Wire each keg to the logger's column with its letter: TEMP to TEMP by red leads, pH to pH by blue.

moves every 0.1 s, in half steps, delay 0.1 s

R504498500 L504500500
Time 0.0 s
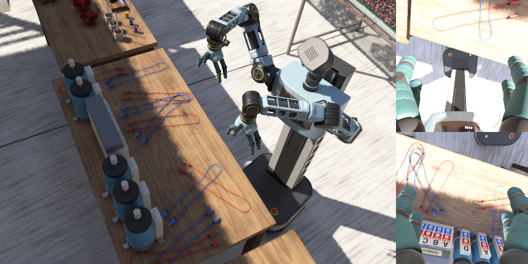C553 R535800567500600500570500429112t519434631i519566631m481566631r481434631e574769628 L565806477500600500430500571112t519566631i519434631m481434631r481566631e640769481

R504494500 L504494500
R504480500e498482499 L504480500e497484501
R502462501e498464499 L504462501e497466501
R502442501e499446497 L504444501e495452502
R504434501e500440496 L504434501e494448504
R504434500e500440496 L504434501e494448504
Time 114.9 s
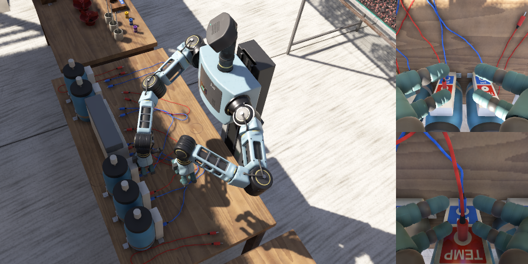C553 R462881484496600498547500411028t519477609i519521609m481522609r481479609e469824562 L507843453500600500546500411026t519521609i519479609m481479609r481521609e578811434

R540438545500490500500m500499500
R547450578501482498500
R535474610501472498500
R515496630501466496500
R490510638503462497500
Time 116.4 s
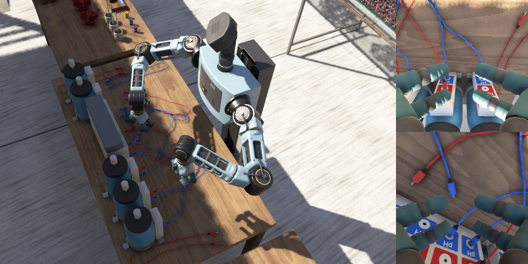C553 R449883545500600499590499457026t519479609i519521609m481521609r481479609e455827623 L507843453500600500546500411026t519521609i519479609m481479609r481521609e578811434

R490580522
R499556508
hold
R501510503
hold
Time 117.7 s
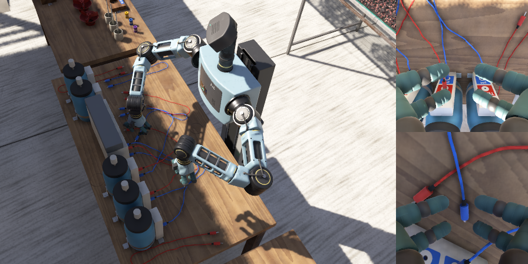C553 R447895548500600500592500461026t519479609i519521609m481521609r481479609e456830623 L507843453500600500546500411026t519521609i519479609m481479609r481521609e578811434

R502498501
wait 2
R503520499500498500500t500502499i500497498m500497498r500503498
R503540497500494500500t500506497i500490495m500491495r500509495
R503554497500492500500t500503499i500495498m500495498r500505498
R501552498t500507496i500489494m500489494r500510494
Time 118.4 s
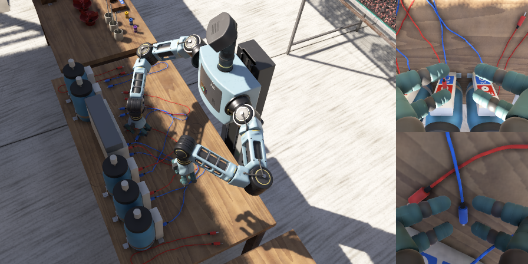C553 R447900547500600500593500463016t519483607i519515606m481516606r481484606e457831622 L507843453500600500546500411026t519521609i519479609m481479609r481521609e578811434

R502542501500496500500t500498502i500504503m500503503r500497503
R502532501t500498502
R501518503
hold
hold
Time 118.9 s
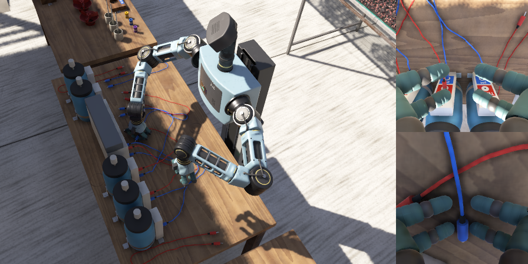C553 R447906547500600500593500464019t519482608i519517608m481517608r481483608e458834621 L508843453500600500546500411026t519521609i519479609m481479609r481521609e578811434

Rt500499501m500502501r500498501
Rm500503501
Rt500498502i500503502r500498502
Rt500504501i500496501m500496501r500504501
Rm500496501
hold
Rt500505500i500495500m500495500r500505500
Ri500496501
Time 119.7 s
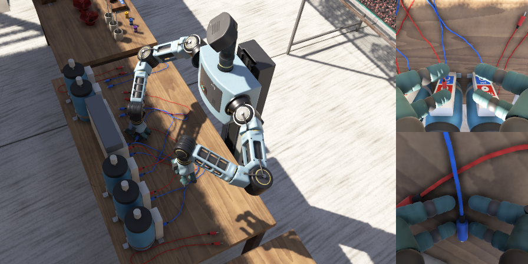C553 R447906547500600500593500464012t519486609i519514609m481514609r481486609e458834621 L508843453500600500546500411026t519521609i519479609m481479609r481521609e578811434

Rt500504501i500496501m500501501r500499501
Rt500504501i500496501
Rt500505500i500495500
Rt500505500i500495500
Rt500503500i500495500
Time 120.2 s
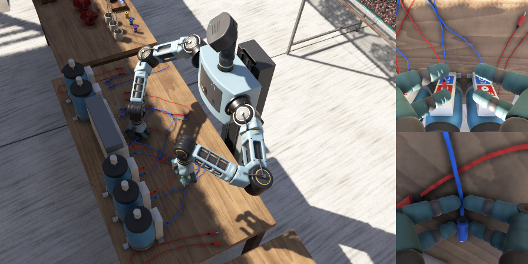C553 R447906547500600500593500464001t519492609i519509609m481514609r481486609e458834621 L508843453500600500546500411026t519521609i519479609m481479609r481521609e578811434

Rt500505496i500492494m500491495r500508495
Rt500510491i500484486m500483487r500517487
Rt500514486i500480479m500479480r500521480
Rm500480482r500519482
R501488503499506502500t500513489i500481482m500481483r500519483
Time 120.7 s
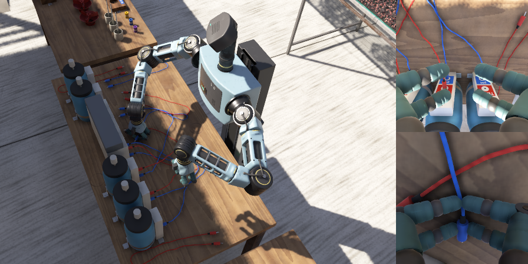C553 R447906547500600500593500464000t519494607i519506607m481512607r481489607e458834621 L507843453500600500546500411026t519521609i519479609m481479609r481521609e578811434

R501462503499516502500i500483484
R498438510497538501500t500511491
R491424524497566501500
R477434543497588501500
R462460560497596503500
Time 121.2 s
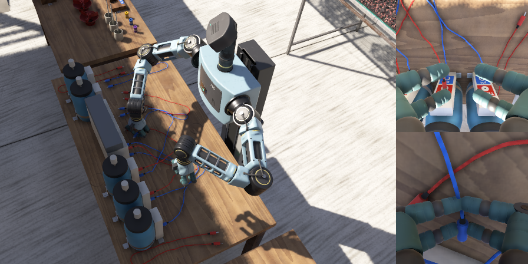C553 R446897549499600499583500444000t519494606i519505606m481512607r481489607e458831626 L507843453500600500546500411026t519521609i519479609m481479609r481521609e578811434

R447488559497586503500
R442508540497562501500
R449514517499536502500
R468512505500518500500
hold
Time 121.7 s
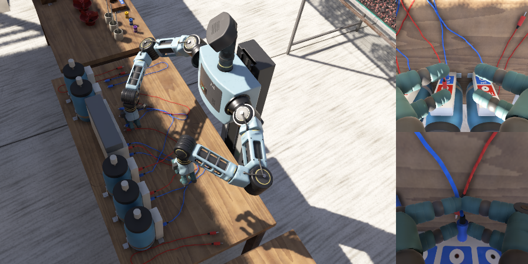C553 R436896557497600498547500412000t519494606i519505606m481512607r481489607e459830631 L507843453500600500546500411026t519521609i519479609m481479609r481521609e578811434

hold
hold
hold
R484498492499496502500
R468496483499494502500
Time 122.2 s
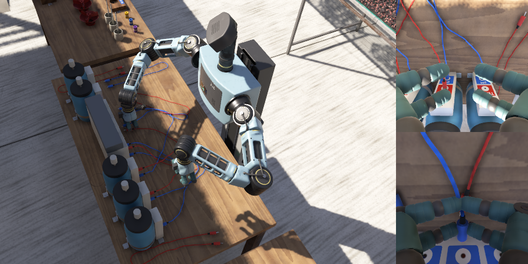C553 R435896557497600498546500411000t519494606i519505606m481512607r481489607e459830630 L507843453500600500546500411026t519521609i519479609m481479609r481521609e578811434

R461496479499494502500
R464496482499496502500
R473498486
R478498490499498502500
R480498490
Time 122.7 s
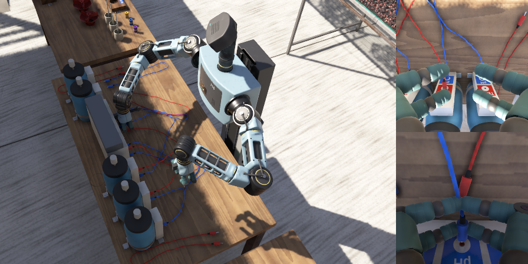C553 R428896554497600498548500413000t519494606i519505606m481512607r481489607e457830625 L507843453500600500546500411026t519521609i519479609m481479609r481521609e578811434

R480498490
R476498489
R475498486
R476500489
R484498492
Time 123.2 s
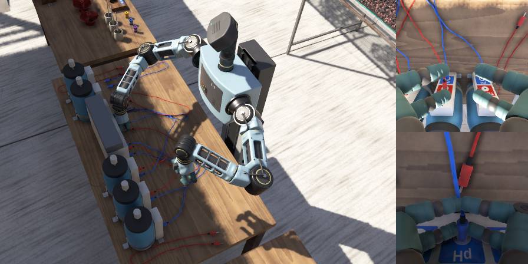C553 R425896552496600498549500413000t519494606i519505606m481512607r481489607e457830623 L508843454500600500546500411026t519521609i519479609m481479609r481521609e577811434

R493498497
R503498503
R505498504
hold
hold
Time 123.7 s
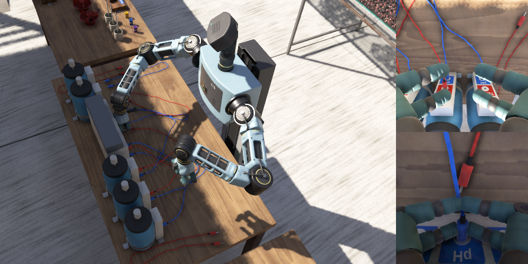C553 R425896552496600497549500413000t519494606i519505606m481512607r481489607e457830624 L507843453500600500546500411026t519521609i519479609m481479609r481521609e577811434

hold
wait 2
R500498500t500509493i500486487m500483486r500516486
R498498499t500500498i500496495m500492494r500507494
Rt500489501i500510501m500504500r500495500
R500498500t500485503i500516503m500509502r500490502
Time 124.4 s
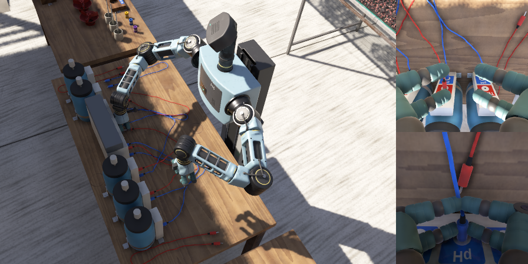C553 R426896552496600498549500413000t519494607i519505607m481512607r481489607e457830624 L507843453500600500546500411026t519521609i519479609m481479609r481521609e578811434

Rt500485503i500517503m500510502r500490502
R503494503t500491502i500511502r500492502
R512472507t500497501i500504501m500503501r500497501
R521450517500502500500t500501500e496476522
R534442539501504498500
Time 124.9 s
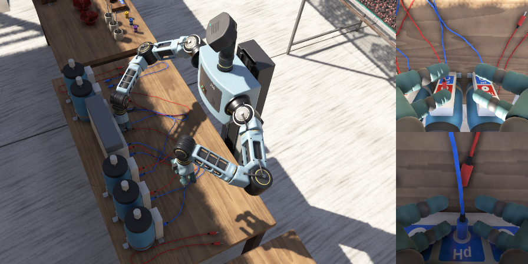C553 R426893553496600498549500413028t519478610i519522609m481521609r481478609e457829625 L507843453500600500546500411026t519521609i519479609m481479609r481521609e578811434

R539452566501506496500
R523476592502508494500
R501500610502510494500
R480520614502510494500
R471534609504508495500
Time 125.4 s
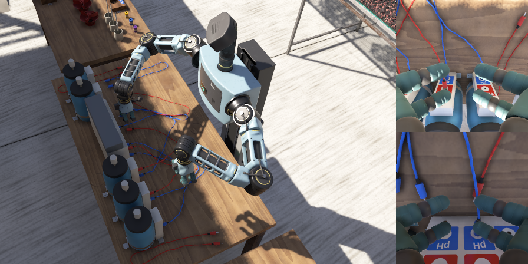C553 R430887567498600498545500411026t519479609i519521610m481521609r481479609e461823640 L508843453500600500546500411026t519521609i519479609m481479609r481521609e578811434

R473542586
R481544561
R491532535
R496518516
R500506506
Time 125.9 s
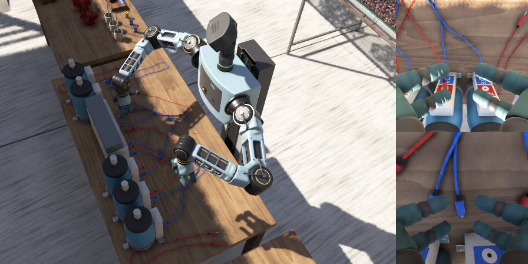C553 R426895582500600500542500409026t519479609i519521610m481521609r481479609e464822646 L507843453500600500546500411026t519521609i519479609m481479609r481521609e578811434

hold
hold
R503520503500490500500i500499499m500499499
R503540503500482500500t500504498i500494497m500495497r500505497
R505554504500476500500t500501499i500499499m500499499r500501499
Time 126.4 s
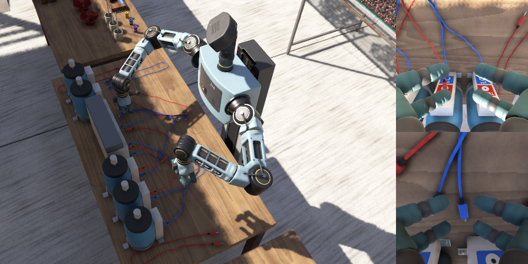C553 R426898582500600500546500411024t519480609i519520609m481520609r481479609e464823645 L507843453500600500546500411026t519521609i519479609m481479609r481521609e578811434

R503552503500478500500t500505497i500493496m500493496r500507496
R504542501500484500500t500500501i500501501m500500501r500500501
R502530501
R502518501
hold
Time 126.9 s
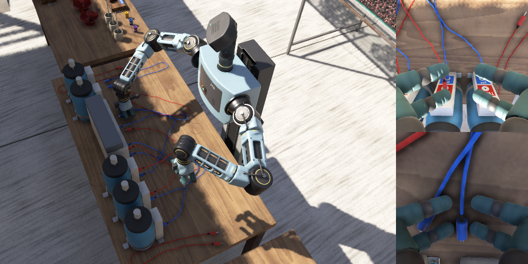C553 R426906582500600500555500416020t519482608i519518608m481518608r481482608e464825644 L507843453500600500546500411026t519521609i519479609m481479609r481521609e578811434

Rt500499501m500501501
Ri500501501r500499501
Rm500502501
Rm500502502
Rt500504501i500496501m500496501r500504501
hold
Rt500504501i500496501r500504501
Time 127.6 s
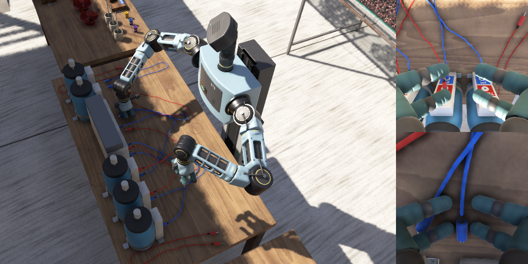C553 R426906582500600500555500416017t519484609i519517608m481517608r481483609e464825644 L508843453500600500546500411026t519521609i519479609m481479609r481521609e578811434

Rt500505501i500496501m500496501r500504501
Ri500496501m500496501r500504501
Rt500505500i500496500m500500501r500500501
Rt500505500i500495500m500501500r500499500
Rt500505500i500495500
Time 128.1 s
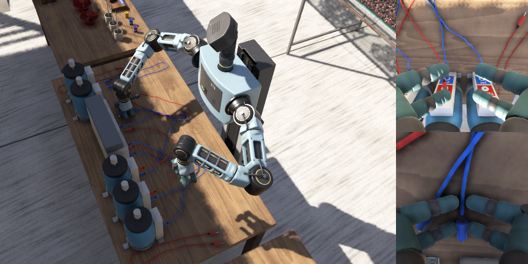C553 R426906582500600500555500416004t519491609i519511609m481513609r481486609e464825644 L508843453500600500546500411026t519521609i519479609m481479609r481521609e578811434

Rt500505500i500495500
Rt500505501i500496501
Rt500501500i500499500
Rt500505496i500491494m500490495r500510495
Rt500510491i500483486m500482487r500518487
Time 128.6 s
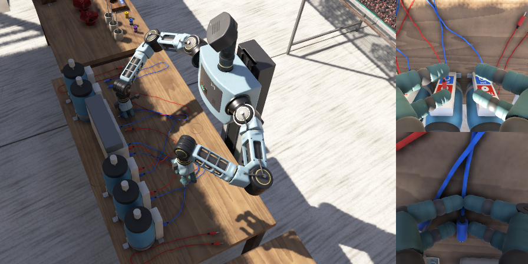C553 R426906582500600500555500416000t519494609i519509609m481514609r481486609e464826643 L508843453500600500546500411026t519521609i519479609m481479609r481521609e578811434

Rt500513487i500479480m500479481r500521481
R504490500499502502500r500520482
R509466493499506502500t500512489i500482482m500481483
R517446477497510503500r500519483
R526434454497514503500
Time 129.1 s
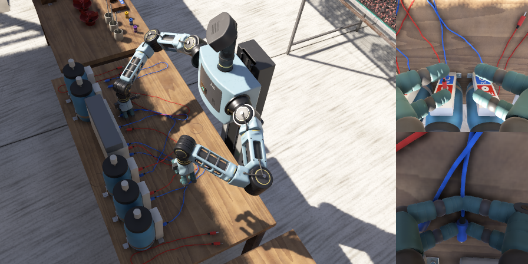C553 R427904582499600500554500416000t519496607i519506608m481511607r481489607e464824645 L507843453500600500546500411026t519521609i519479609m481479609r481521609e578811434

R523444440496514505500
R508468439499512504500
R496488454499508502500
R491498473
hold
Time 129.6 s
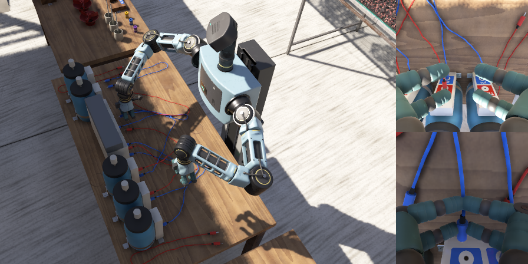C553 R428896571497600499547500412000t519496607i519506608m481511607r481489607e462826640 L507843453500600500546500411026t519521609i519479609m481479609r481521609e578811434

hold
hold
hold
R486498492500498500500
R470496484501494498500
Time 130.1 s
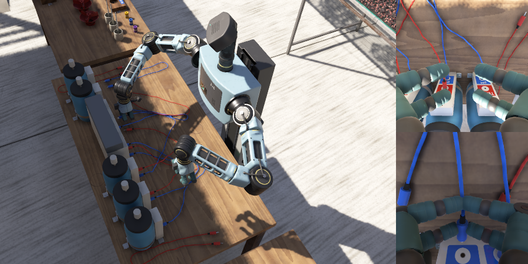C553 R428896571497600499546500411000t519496607i519506608m481511607r481489607e462826639 L507843453500600500546500411026t519521609i519479609m481479609r481521609e578811434

R463494479
R467494481501494498500
R473496486
R478498490
R480498490
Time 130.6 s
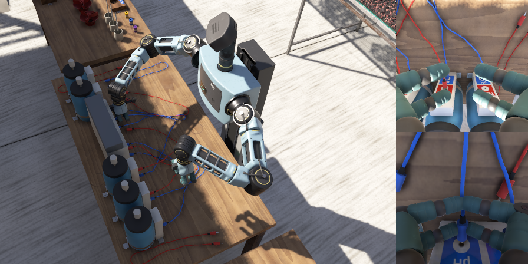C553 R421895567499600499549500413000t519496607i519506608m481511607r481489607e459827633 L507843453500600500546500411026t519521609i519479609m481479609r481521609e578811434

R482498491
R478498490
R475500486
R477500487
R484498492
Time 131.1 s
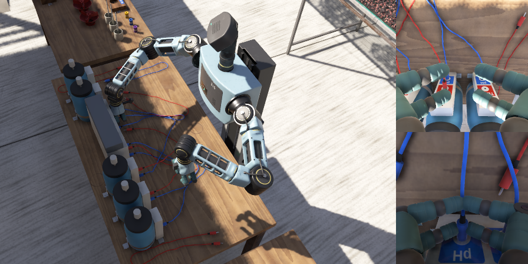C553 R419895566499600499549500413000t519496607i519506608m481511608r481489607e458828630 L508843454500600500546500411026t519521609i519479609m481479609r481521609e577811434

R493498497e494492498
R503500503
R505500504
hold
R504498501
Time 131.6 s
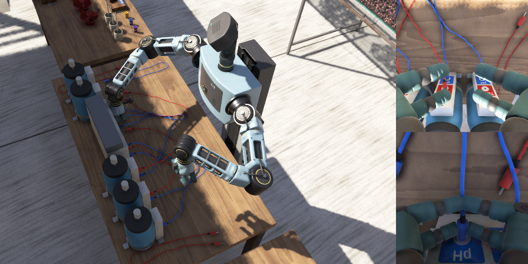C553 R419895566498600499549500413000t519496607i519506608m481511608r481489607e458827632 L507843453500600500546500411026t519521609i519479609m481479609r481521609e577812434

hold
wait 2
R500500500t500510491i500484485m500483485r500517486
R498500499t500500497i500495493m500492493r500507494
Rt500488501i500510500m500505500r500495500
R500500500t500484502i500515502m500509502r500490502
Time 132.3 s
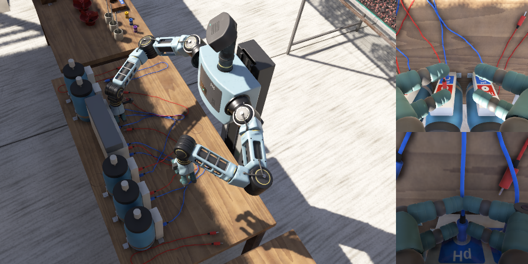C553 R419895566498600499549500413000t519494607i519506607m481512608r481488607e458827632 L507843453500600500546500411026t519521609i519479609m481479609r481521609e578811434

R502498501t500483502i500517502m500510502r500490502
R504492501t500490502i500511502r500492502
R516466508500510500500t500497500i500504500m500503500r500497500
R526444521500524500500t500501500r500499500
R538442551501548498500i500499500
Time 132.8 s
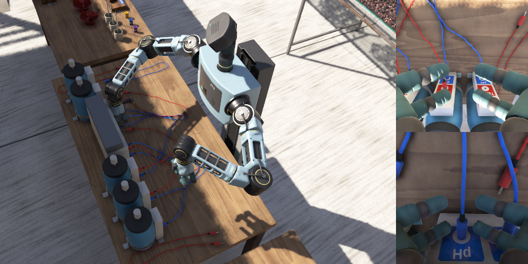C553 R420893566498600499547500412028t519478609i519522609m481521609r481478609e458825634 L507843453500600500546500411026t519521609i519479609m481479609r481521609e578811434

R541462582501570496500
R522494609500584496500
R502524618500584496500
R489544603501566498500
R488552575501542498500
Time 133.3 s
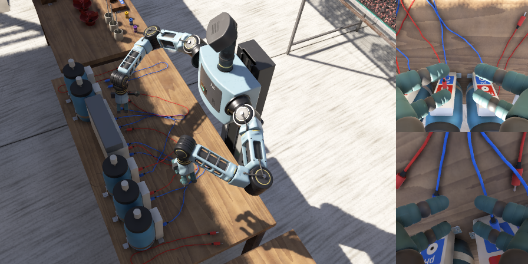C553 R424889583499600499501499400026t519479609i519521609m481521609r481478609e465820648 L508843453500600500546500411026t519521609i519479609m481479609r481521609e578811434

R492540542
hold
hold
hold
hold
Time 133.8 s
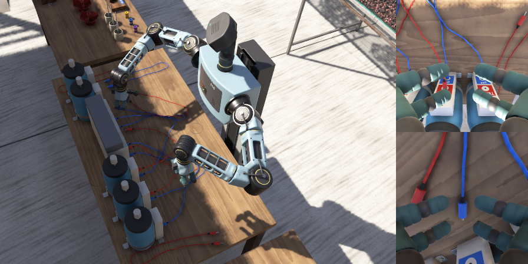C553 R423895591500600500488500401026t519479609i519521609m481521609r481478609e467820650 L507843453500600500546500411026t519521609i519479609m481479609r481521609e578811434

R504522500r500501500
R505542498t500504498i500494497m500494497r500506497
R505554498500502500500t500502500i500498500m500498500r500503500
R503552497t500505497i500492496m500492496r500508496
R503542499t500500501i500500501m500500501r500500501
